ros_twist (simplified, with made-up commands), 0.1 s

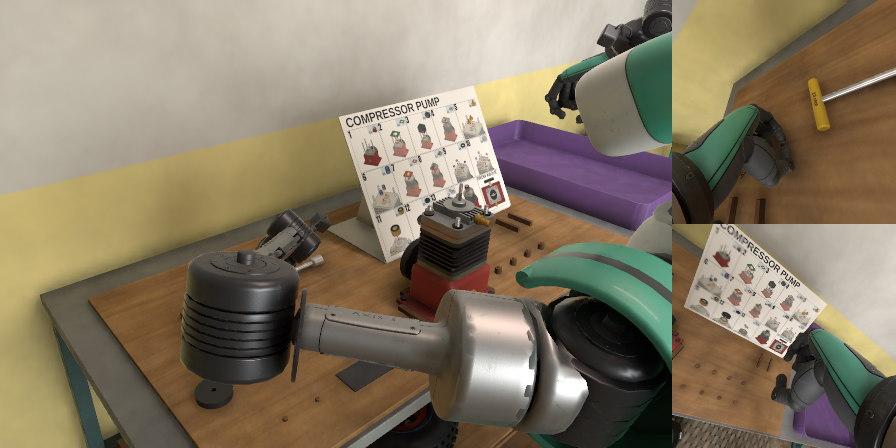R 416 -343 284, 0 1 -100, 100 -9 0, 12, tips 17 28 107, 18 66 108, 6 43 74, -10 41 66, -21 38 59. L 610 242 6, 2 1 -100, -94 -33 -2, 2, tips 18 -34 106, 18 -58 108, 6 -45 63, -10 -43 56, -22 -42 51. Base. Camera -77 614 578, 69 -56 -46, -63 -78 1

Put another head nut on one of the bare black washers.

right_twist: {linear: {x: 0.000, y: 0.000, z: 0.000}, angular: {x: 0.00, y: 0.00, z: 0.00}}
right_gripper: {position: 0.012}
right_thumb: {thumb_x: 0.000, thumb_y: 0.000, thumb_z: 0.000}
right_index: {index_x: 0.000, index_y: 0.000, index_z: 0.000}
right_middle: {middle_x: 0.000, middle_y: 0.000, middle_z: 0.000}
right_ring: {ring_x: 0.000, ring_y: 0.000, ring_z: 0.000}
right_little: {little_x: 0.000, little_y: 0.000, little_z: 0.000}
left_twist: {linear: {x: -0.006, y: -0.006, z: 0.050}, angular: {x: 0.00, y: 0.00, z: 0.00}}
left_gripper: {position: 0.000}
left_thumb: {thumb_x: 0.000, thumb_y: 0.000, thumb_z: 0.000}
left_index: {index_x: 0.000, index_y: 0.000, index_z: 0.000}
left_middle: {middle_x: 0.000, middle_y: 0.000, middle_z: 0.000}
left_ring: {ring_x: 0.000, ring_y: 0.000, ring_z: 0.000}
left_little: {little_x: 0.000, little_y: 0.000, little_z: 0.000}
cmd_vel: {linear: {x: 0.000, y: 0.000}, angular: {z: 0.00}}
